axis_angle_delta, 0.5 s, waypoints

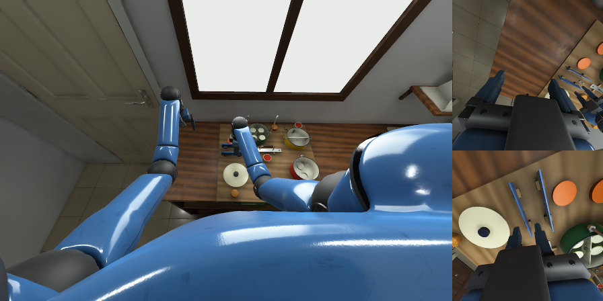R 530 -198 99, 0 0 -100, 91 -42 0, 30. L 634 74 246, 0 0 -100, 0 -100 0, 94. Base. Camera 94 -17 893, 48 -13 -87, -25 -97 0

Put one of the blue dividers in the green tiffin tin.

right position: -0.3 0.4 -0.8; rotation: 0.00 0.00 1.00 7.9
left position: 0.0 0.0 0.0
base: 0.0 0.0 0.0
